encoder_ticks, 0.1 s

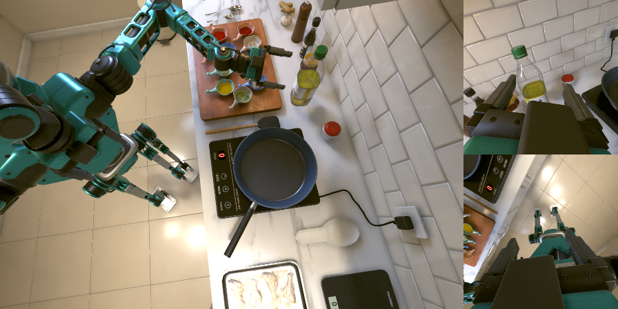R joints 139 7 -87 88 -41 98 -94, 280 45 366, 0 0 -100, 0 -100 0, 94. L joints 101 109 -107 117 -1 -35 63, 448 587 214, 89 45 -12, 36 -83 -41, 94. Torso joints 229. Camera 615 127 812, -22 20 -96, 80 60 -6
3630,2127,1056,3051,1580,3166,983,94,3196,3289,828,3379,2039,1647,2770,94,229

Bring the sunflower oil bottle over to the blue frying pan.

3629,2127,1056,3054,1580,3165,984,94,3269,3294,733,3373,2029,1589,2961,94,230
